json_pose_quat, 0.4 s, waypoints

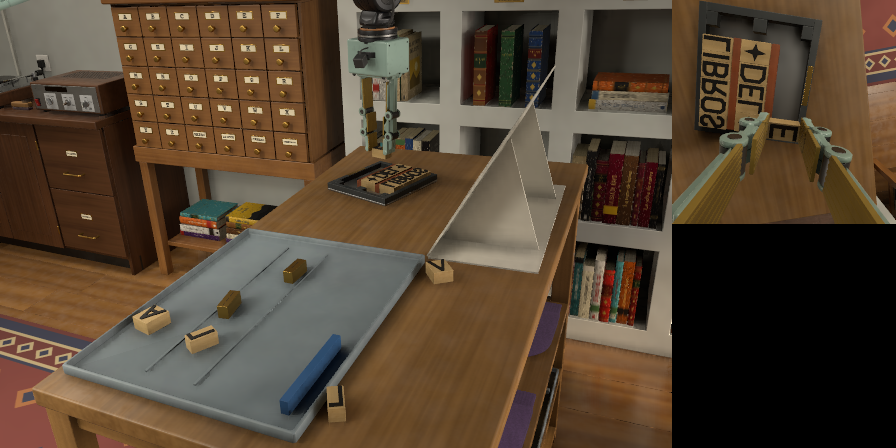R 934 -568 82, -2 1 -100, 32 95 0, 41. Camera -442 -1117 533, 82 40 -41, 42 -91 -6
{"arm": {"position": [0.934, -0.568, 0.082], "rotation": [0.009, -0.164, -0.986, -0.001], "gripper": 0.041}}

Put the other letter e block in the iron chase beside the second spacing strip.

{"arm": {"position": [0.940, -0.569, 0.076], "rotation": [0.001, -0.167, -0.986, 0.001], "gripper": 0.037}}
